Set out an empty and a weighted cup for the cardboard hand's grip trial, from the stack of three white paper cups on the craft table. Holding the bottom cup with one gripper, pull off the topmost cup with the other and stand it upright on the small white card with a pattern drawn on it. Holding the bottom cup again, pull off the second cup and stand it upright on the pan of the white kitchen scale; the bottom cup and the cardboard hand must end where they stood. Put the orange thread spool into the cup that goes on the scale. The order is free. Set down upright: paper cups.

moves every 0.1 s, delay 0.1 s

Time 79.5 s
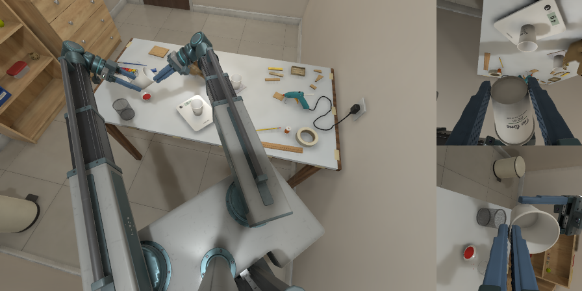C563 R430645401417553483445417507004e489612387 L414650398579561498490515598049e376612376

hold
hold
L500498499500500500509
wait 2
L500498499501500500509
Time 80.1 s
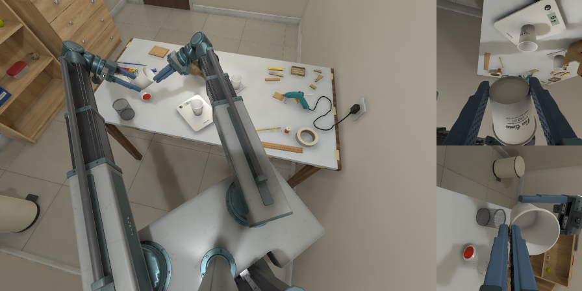C563 R430645401417553483446416507003e489612387 L414650398579561498490515598052e376612376

hold
hold
hold
L500498499500500500527
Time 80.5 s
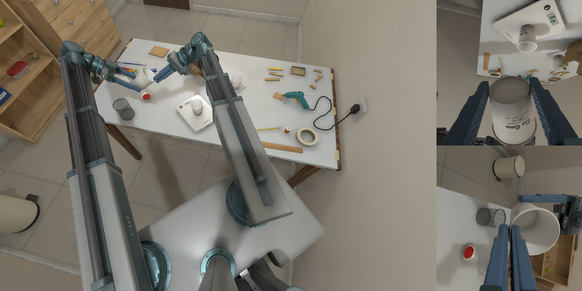C563 R430645401417553483446416507003e489612387 L414650398579561499490515598053e376612376

hold
hold
hold
R504498500 L498498498
